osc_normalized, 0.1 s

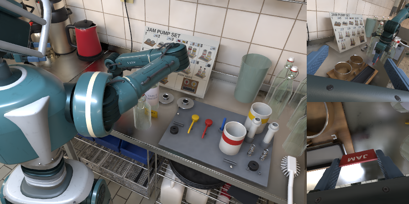R 413 -170 83, 2 0 -100, -38 -93 -1, 69. L 498 167 273, 24 -97 -10, -97 -24 -1, 110. Base. Camera -400 -401 819, 73 6 -68, 7 -100 0

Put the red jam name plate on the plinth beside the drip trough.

[0.000, 0.002, 0.005, 0.000, 0.000, 0.000, -0.07, 0.000, 0.000, 0.000, 0.000, 0.000, 0.000, -1.00, 0.000, 0.000, 0.000]
